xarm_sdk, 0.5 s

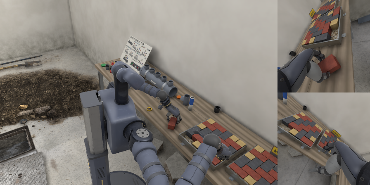R 411 -379 1011, 0 0 -100, 98 20 0, 55, tips 15 12 125, 24 82 125, 6 81 126, -10 40 66, -22 39 60. L 467 110 824, -1 0 -100, -74 68 1, 42, tips 15 -18 124, 23 -75 125, 6 -75 125, -10 -40 60, -21 -40 55. Base. Camera -215 -871 1875, 32 76 -56, 93 -37 2
right.set_servo_cartesian([410.5, -379.2, 1011.0, 179.9, -0.2, 101.7])
right.set_gripper_position(483)
right.move_thumb(15.0, 11.7, 124.6)
right.move_index(23.8, 81.6, 125.5)
right.move_middle(6.3, 80.9, 125.6)
right.move_ring(-9.9, 39.9, 66.4)
right.move_little(-21.7, 38.8, 59.7)
left.set_servo_cartesian([467.2, 110.2, 824.0, 179.7, -0.4, -132.5])
left.set_gripper_position(371)
left.move_thumb(15.2, -18.3, 124.1)
left.move_index(23.2, -75.2, 124.8)
left.move_middle(5.8, -75.2, 125.0)
left.move_ring(-9.6, -40.2, 60.5)
left.move_little(-21.0, -39.7, 55.0)
base.move(0.0, 0.0, 0.0)

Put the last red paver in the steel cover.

right.set_servo_cartesian([409.9, -379.8, 1011.2, 179.8, -0.2, 101.7])
right.set_gripper_position(484)
right.move_thumb(14.9, 12.0, 124.5)
right.move_index(23.8, 82.2, 125.5)
right.move_middle(6.3, 81.5, 125.5)
right.move_ring(-9.9, 39.8, 66.3)
right.move_little(-21.4, 38.8, 59.7)
left.set_servo_cartesian([475.1, 56.7, 876.8, 179.8, -0.2, -115.9])
left.set_gripper_position(240)
left.move_thumb(19.2, -60.8, 108.2)
left.move_index(21.2, -53.2, 119.8)
left.move_middle(5.3, -52.1, 116.8)
left.move_ring(-10.0, -41.5, 56.9)
left.move_little(-21.2, -40.9, 52.0)
